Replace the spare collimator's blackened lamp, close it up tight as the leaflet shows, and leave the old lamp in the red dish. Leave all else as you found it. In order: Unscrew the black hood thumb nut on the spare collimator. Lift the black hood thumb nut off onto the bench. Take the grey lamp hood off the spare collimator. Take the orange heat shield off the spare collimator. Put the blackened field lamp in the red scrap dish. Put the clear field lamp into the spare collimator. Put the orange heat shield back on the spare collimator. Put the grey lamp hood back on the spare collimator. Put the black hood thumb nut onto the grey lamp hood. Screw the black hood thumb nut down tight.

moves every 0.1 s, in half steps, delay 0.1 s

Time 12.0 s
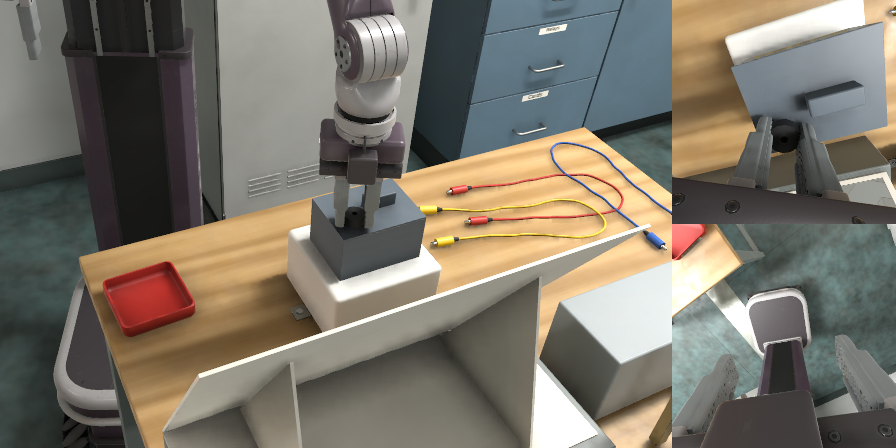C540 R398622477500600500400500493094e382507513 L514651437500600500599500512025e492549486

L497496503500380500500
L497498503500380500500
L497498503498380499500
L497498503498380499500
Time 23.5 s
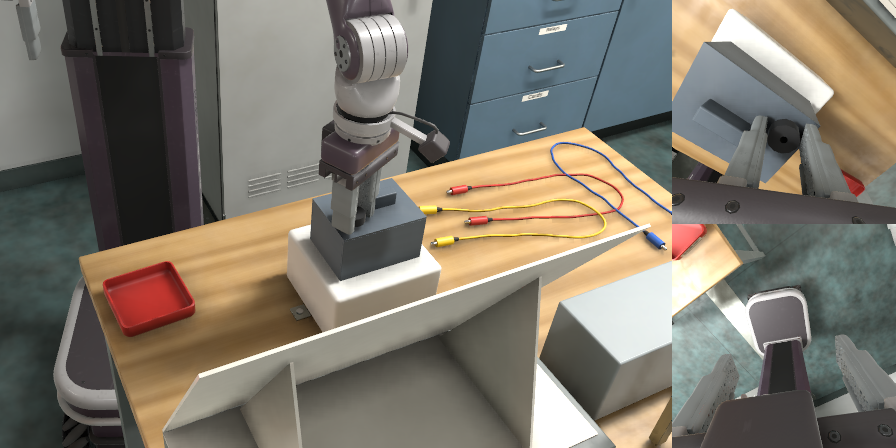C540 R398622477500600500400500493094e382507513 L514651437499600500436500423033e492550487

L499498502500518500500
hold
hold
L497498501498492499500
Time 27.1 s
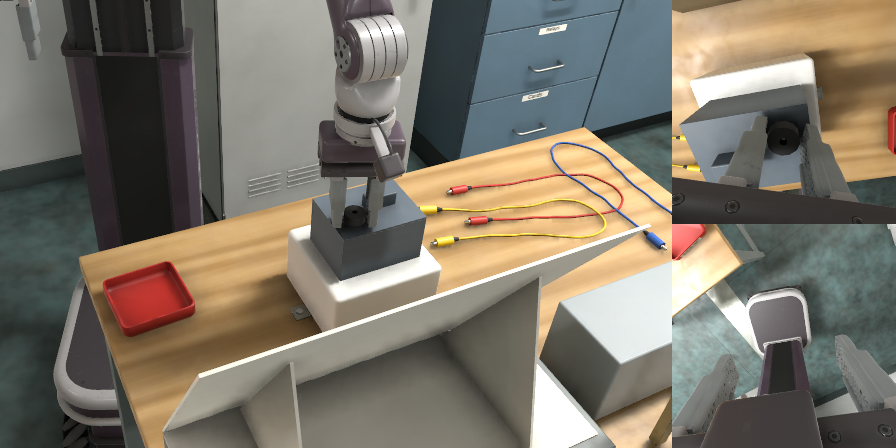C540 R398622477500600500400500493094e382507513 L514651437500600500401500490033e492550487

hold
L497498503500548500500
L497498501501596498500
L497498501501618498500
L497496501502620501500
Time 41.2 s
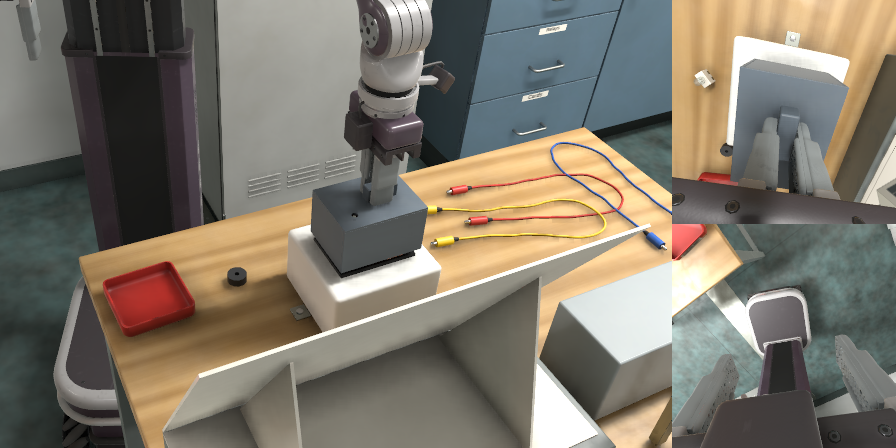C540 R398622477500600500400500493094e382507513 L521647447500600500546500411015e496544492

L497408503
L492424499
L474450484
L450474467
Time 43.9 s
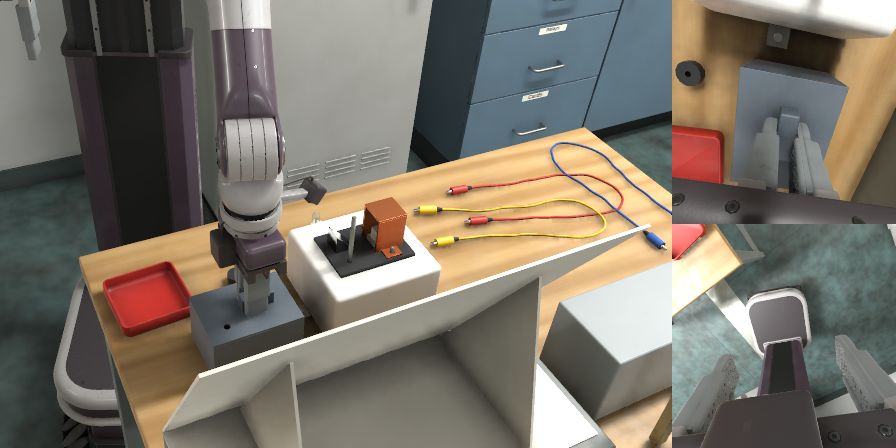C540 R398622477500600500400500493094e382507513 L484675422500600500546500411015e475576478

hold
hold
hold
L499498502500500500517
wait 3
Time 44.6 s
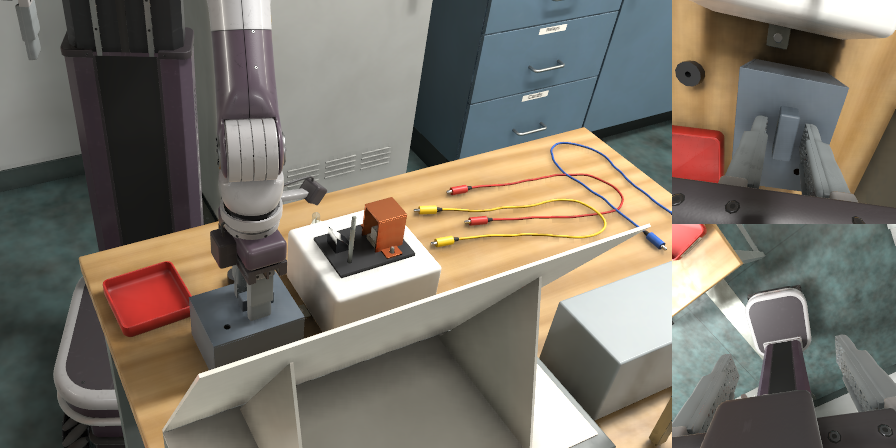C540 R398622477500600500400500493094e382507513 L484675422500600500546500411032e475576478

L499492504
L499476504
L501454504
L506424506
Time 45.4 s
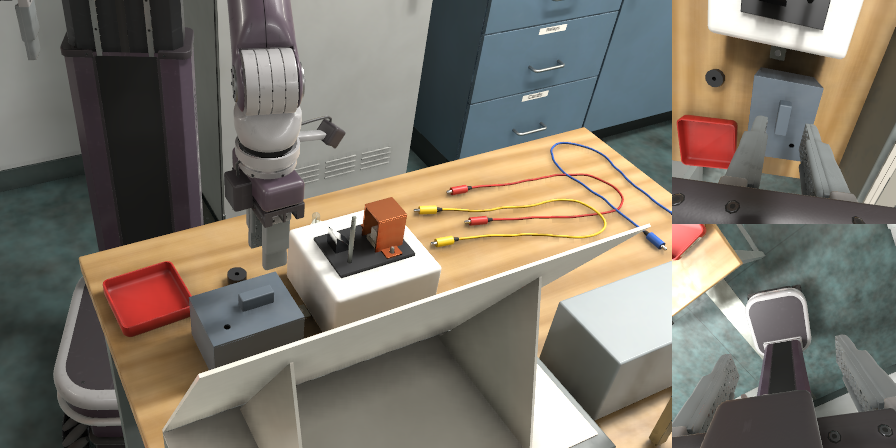C540 R397622477500600500400500493094e382507513 L490654426500600499546499411032e477557480

L594460563502502501524
L601478568
L600490570
L594502565
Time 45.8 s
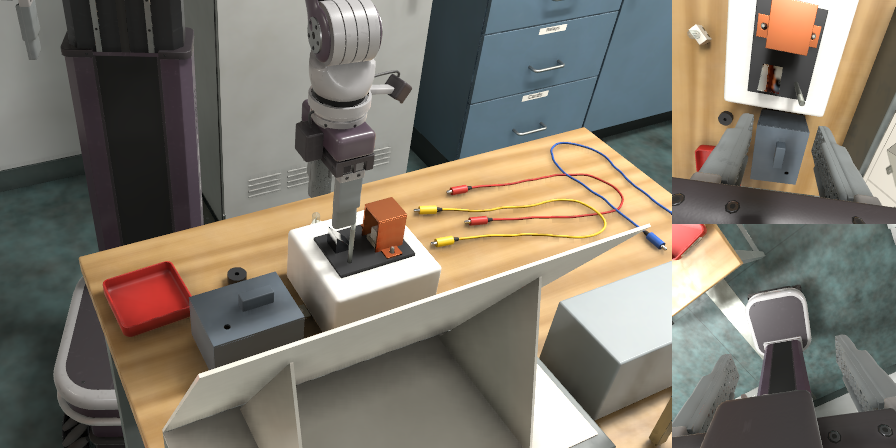C540 R398622477500600500400500493094e382507513 L510646439500600499545499411056e488545488

L584512557
L557524542
L529528525
L511518510
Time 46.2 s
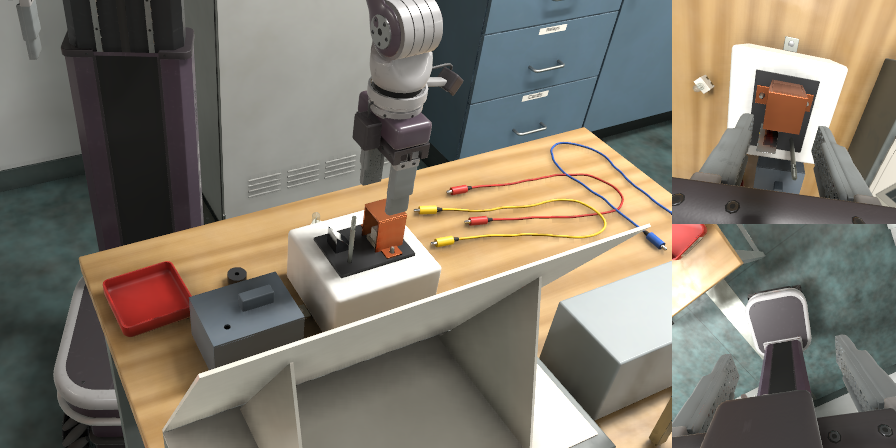C540 R398622477500600500400500493094e382507513 L525650448499600500545500411056e498546493

hold
hold
L497498503
L497502503
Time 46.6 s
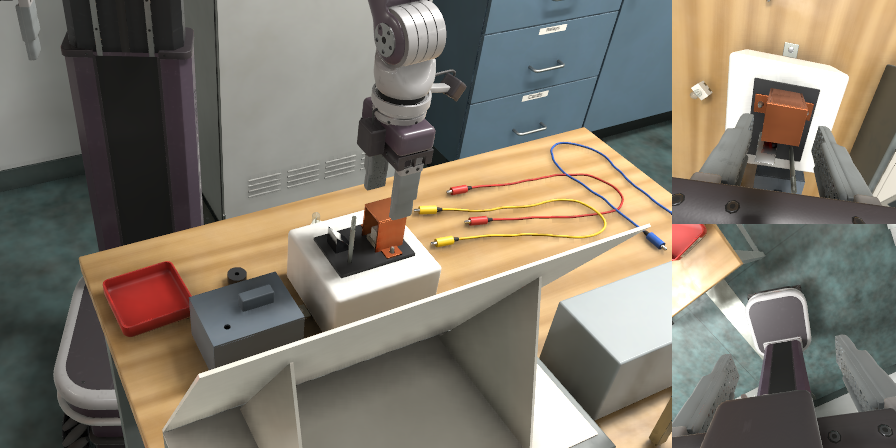C540 R398622477500600500400500493094e382507513 L525652449500600500545500411056e499547493

L499520502
L499534502500498500500
L497538501
L497530501
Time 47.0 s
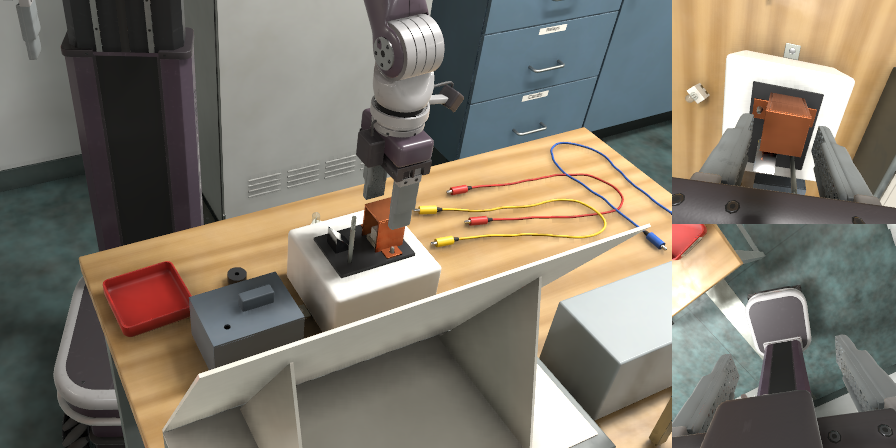C540 R398622477500600500400500493094e382507513 L526657449499600500546500411056e500551492

L497516503
hold
hold
hold
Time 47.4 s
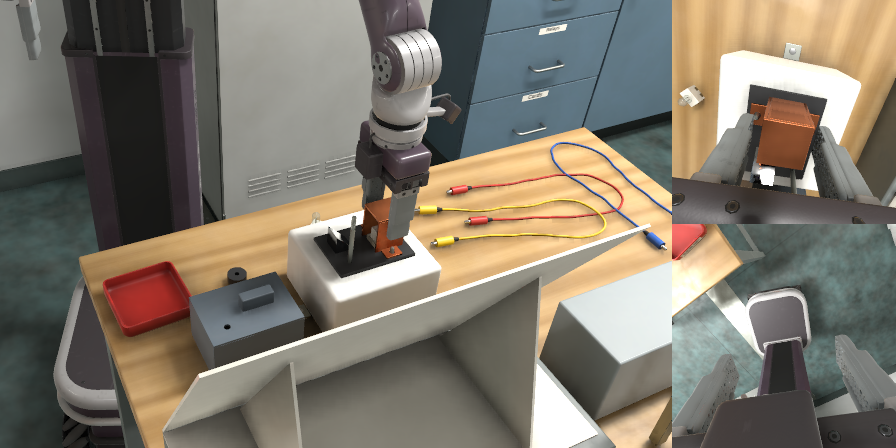C540 R398622477500600500400500493094e382507513 L526660449500600500546500411056e500554492

L497498501501500498479
hold
hold
hold
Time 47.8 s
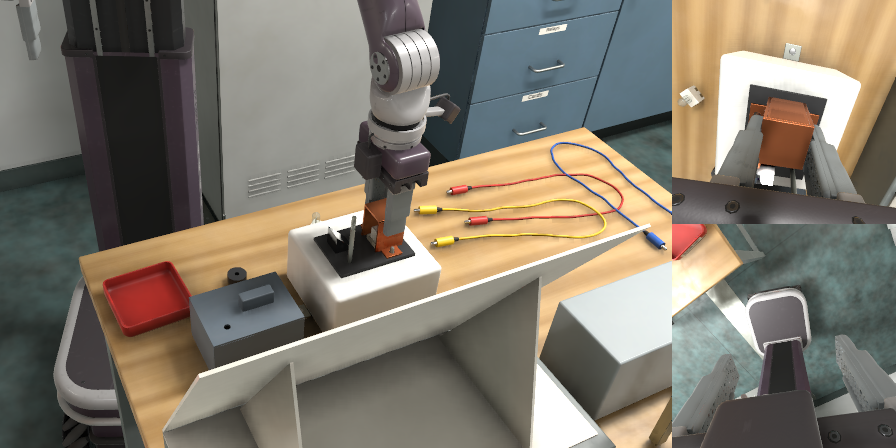C540 R398622477500600500400500493094e382507513 L525660449500600500546500411040e500554491

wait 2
L499478502
L499456502
L497434503
L497428508
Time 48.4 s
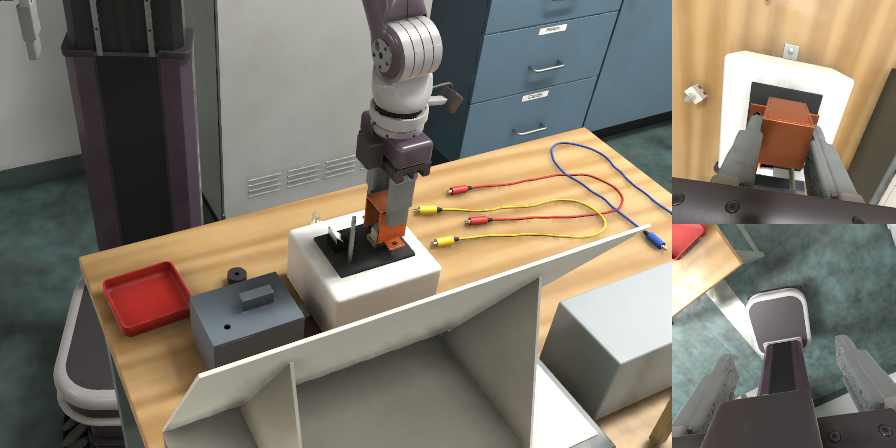C540 R398622477500600500400500493094e382507513 L526655449500600500546500411040e499551492

L501446526
L507474551
L515498584
L521510607
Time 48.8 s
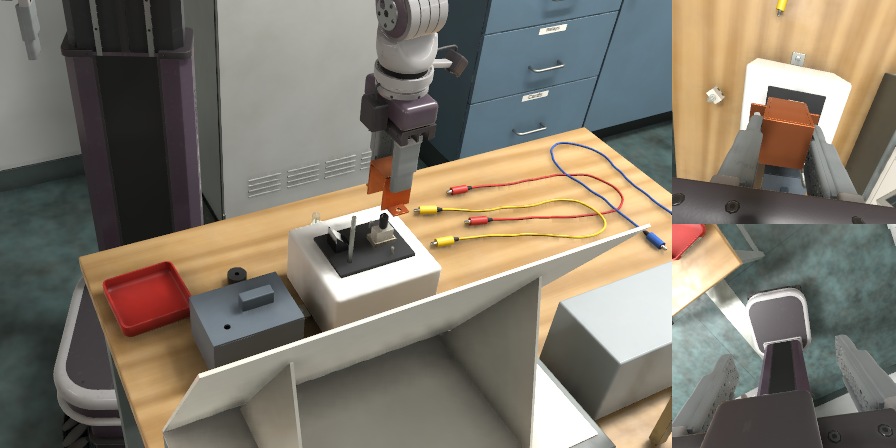C540 R398622477500600500400500493094e382507513 L527646456501600500546499411040e499541497

L520526617
L517544612
L514574592
L512596568500500500500
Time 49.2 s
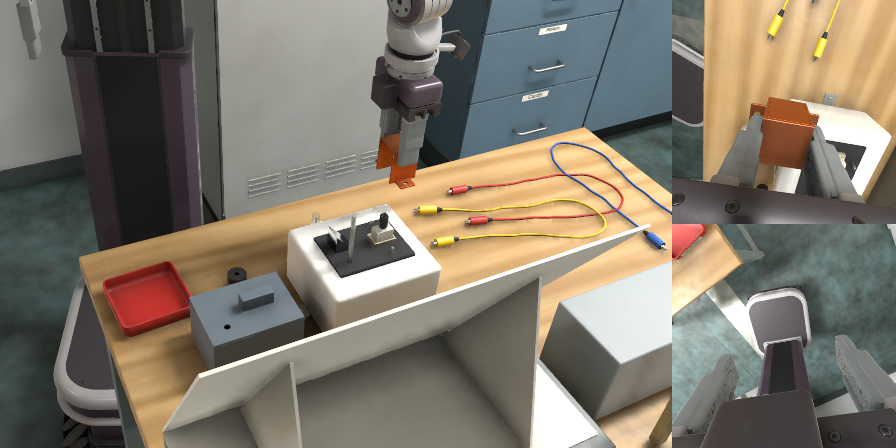C540 R398622477500600500400500493094e382507513 L531654479500600500546500411040e505537506

L508610543
L503610527
L500592513
L498566506
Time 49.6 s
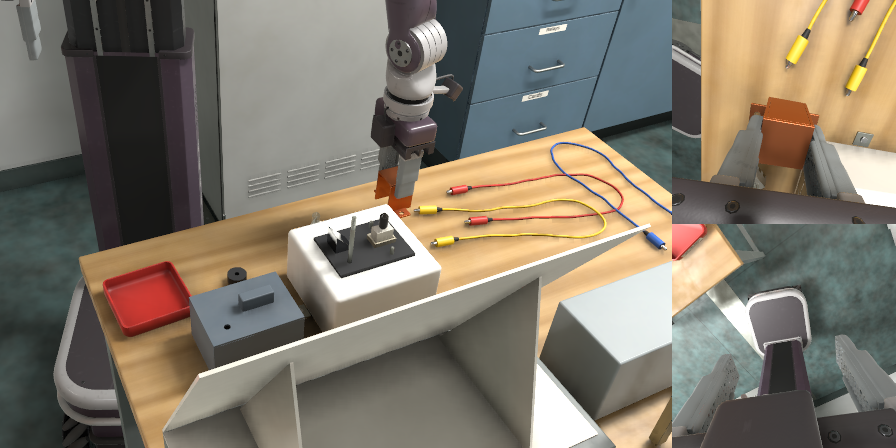C540 R398622477500600500400500493094e382507513 L533676487499600500546501411040e512553507

L497540503
L497524501
hold
hold
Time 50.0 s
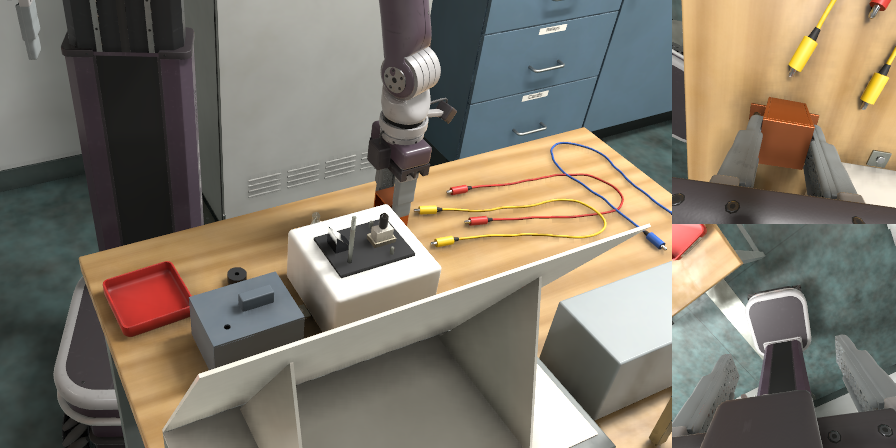C540 R398622477500600500400500493094e382507513 L533684487500600500546500411040e514562506

L499504502
hold
L499498502
hold
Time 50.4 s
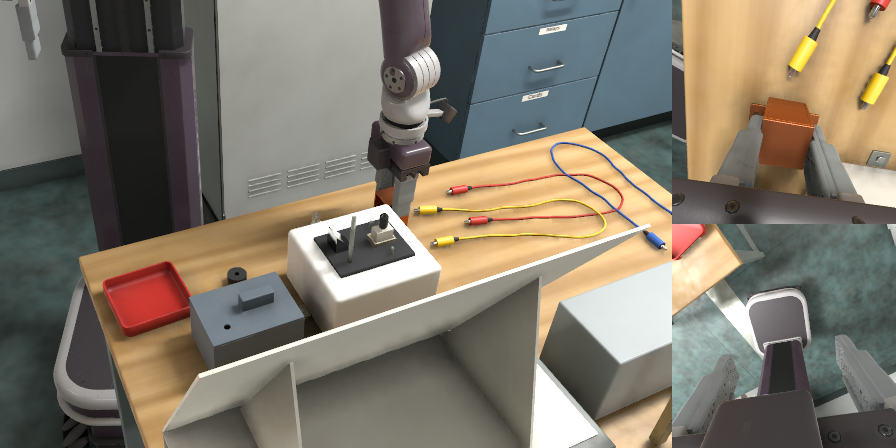C540 R398622477500600500400500493094e382507513 L533684487500600500546500411040e514562506

hold
hold
L497498501
L497498501500500500514
hold
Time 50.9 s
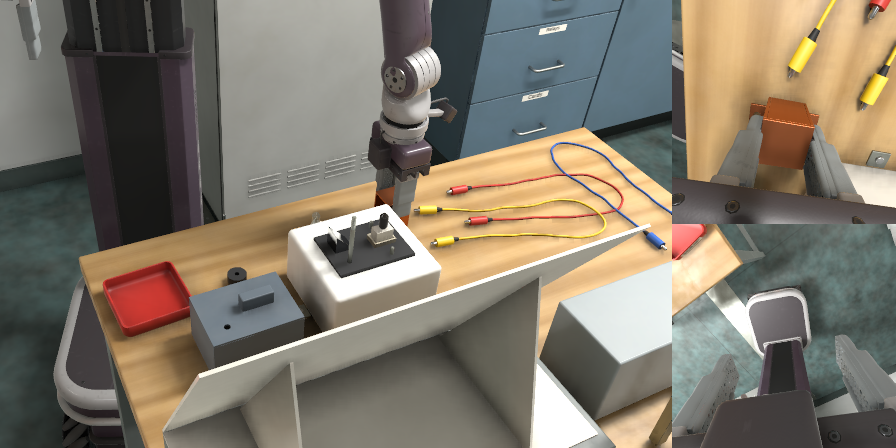C540 R398622477500600500400500493094e382507513 L533684487500600500546500411040e514562506

hold
hold
L497492501
L497474501
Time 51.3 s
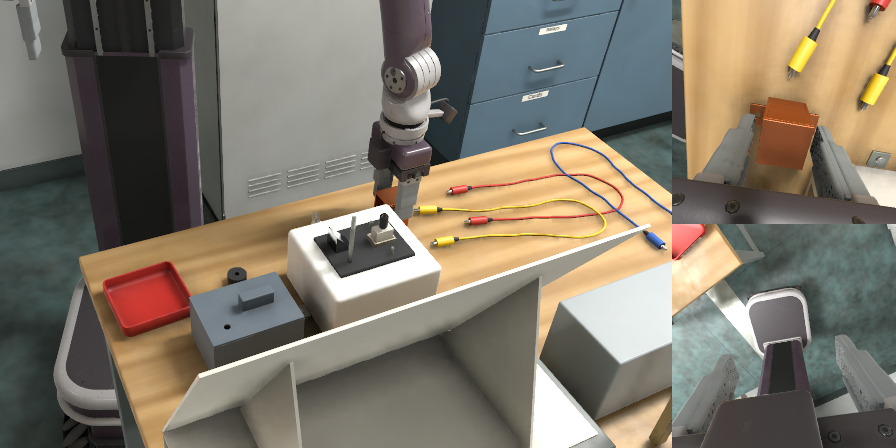C540 R398622477500600500400500493094e382507513 L533684487500600500546500411054e514562506

L498450499
L497420490
L492404476
L488402451
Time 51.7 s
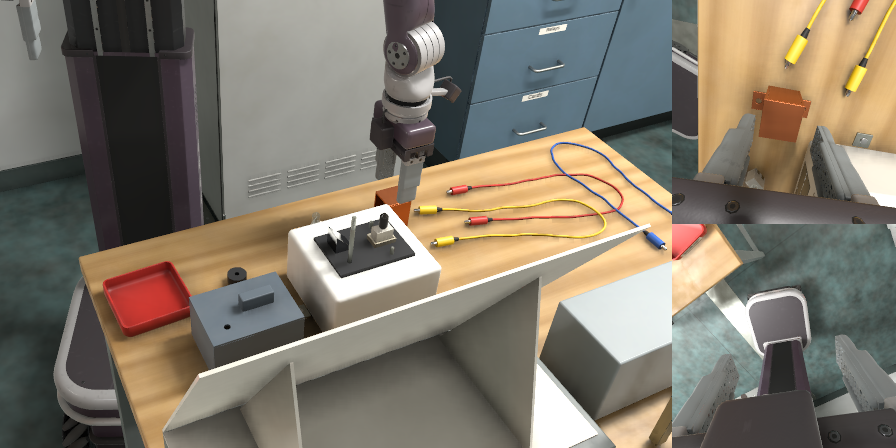C540 R398622477500600500400500493094e382507513 L533672486500600499546499411054e512553507

L482414426
L479432403
L477450392502502501473
L476466389
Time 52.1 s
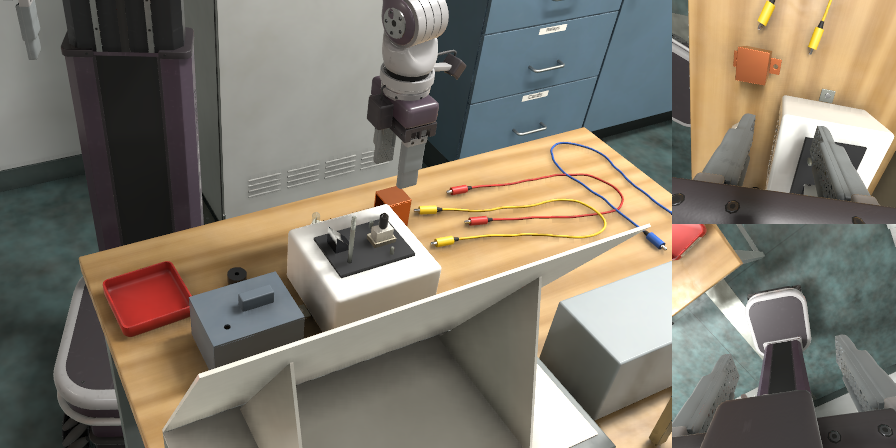C540 R398622477500600500400500493094e382507513 L530656469500600500546500411054e505542503

L478478401
L483492428
L487502453
L493504478
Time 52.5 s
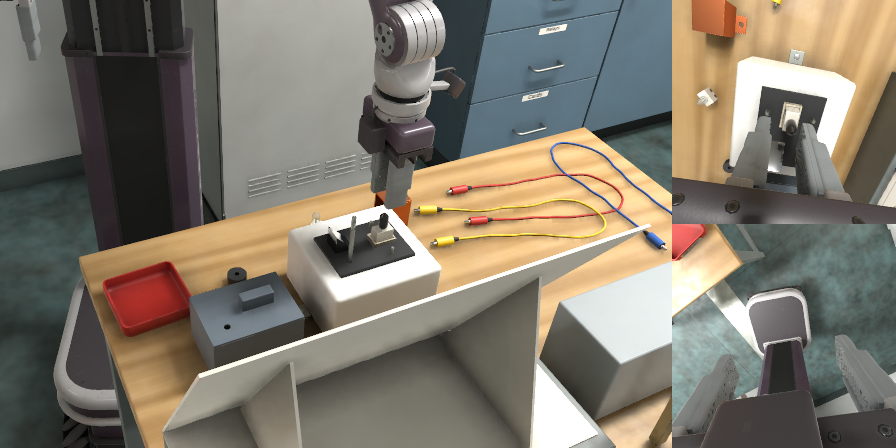C540 R398622477500600500400500493094e382507513 L526653451500600501545501411027e499547494

hold
hold
L497514503498500499500
L497534503
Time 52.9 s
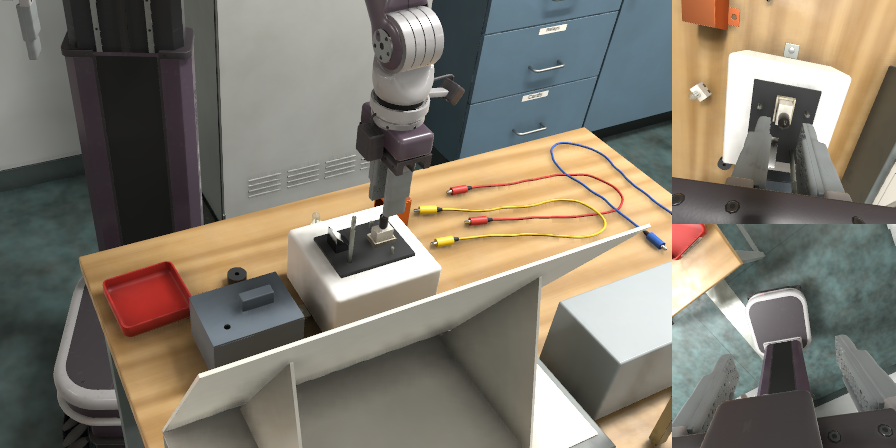C540 R398622477500600500400500493094e382507513 L525654449500600500545500411027e499549493

L499548502
L500548500
L499540504
L497528503
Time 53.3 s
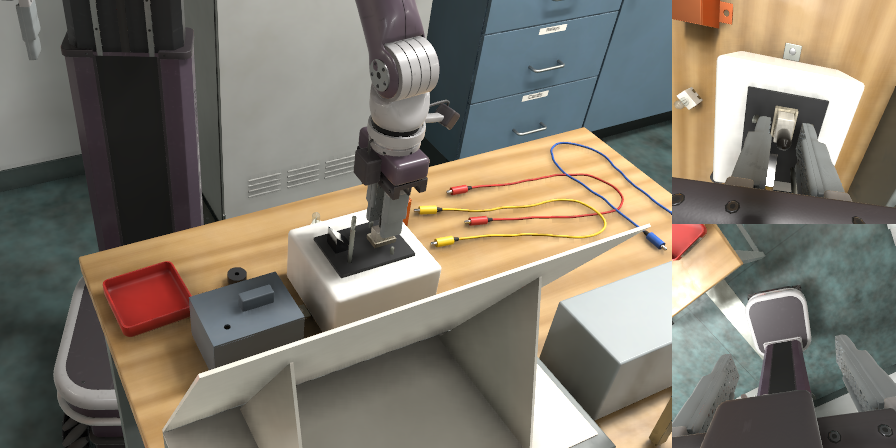C540 R398622477500600500400500493094e382507513 L525664449500600500545500411027e500556491

L497514503
L497502501
hold
L497496501500500500482
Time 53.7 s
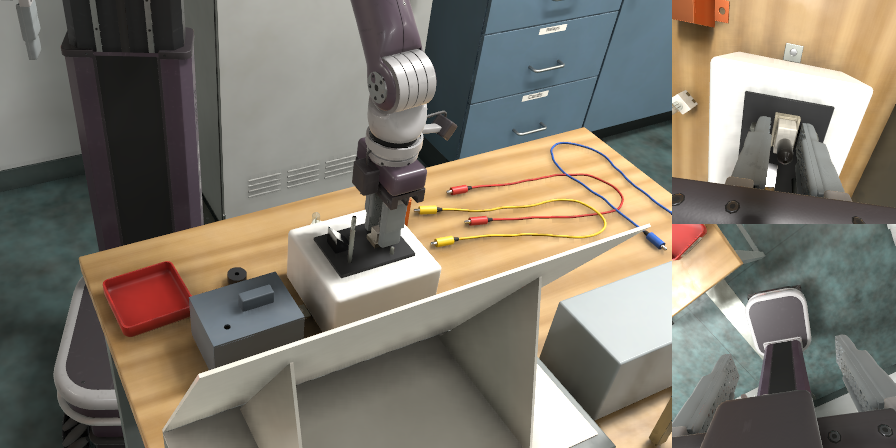C540 R398622477500600500400500493094e382507513 L525667449500600500545500411027e500559491

hold
hold
hold
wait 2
L499474502498500499504
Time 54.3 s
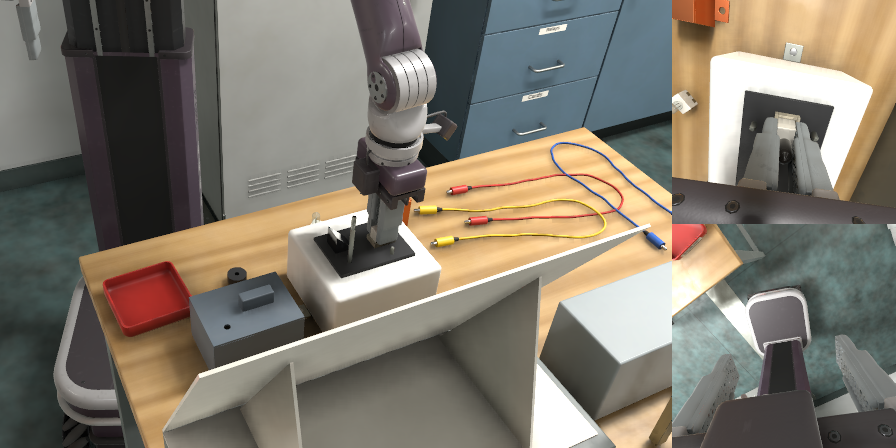C540 R398622477500600500400500493094e382507513 L525666449500600500545500411015e500559491

L495448502
L483424500500500500500
L465414498
L437430492
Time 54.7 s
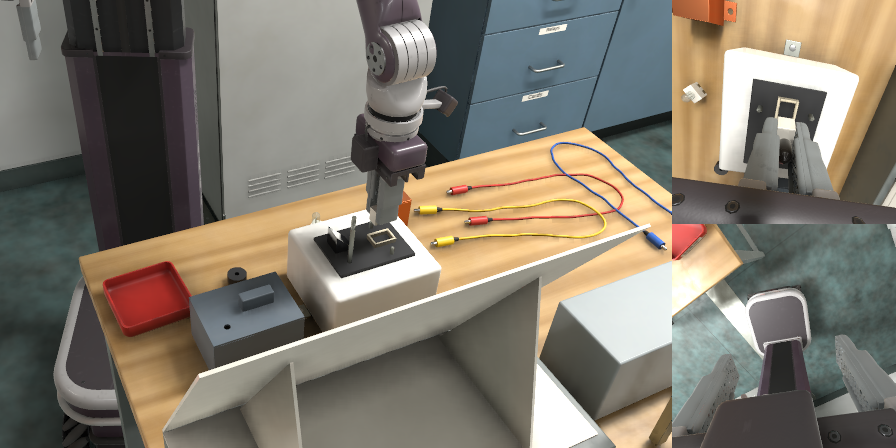C540 R398622477500600500400500493094e382507513 L523656449501600499545499411015e499551492

L409460489
L388498486
L378522484
L376542485
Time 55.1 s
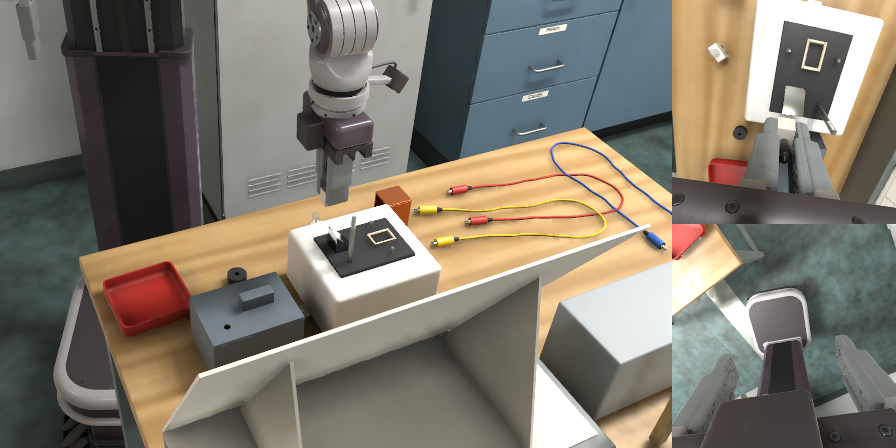C540 R398622477500600500400500493094e382507513 L504650446501600500545500411015e488541491

L378552486
L379558487
L384558486
L385560484
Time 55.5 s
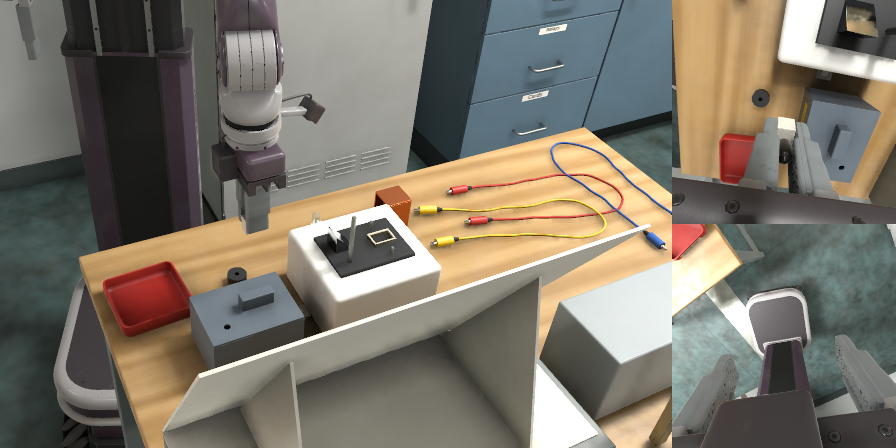C540 R398622477500600500400500493094e382507513 L480661443501600501545500411015e474547485

L384562486
L388562486
L396558488
L419548490
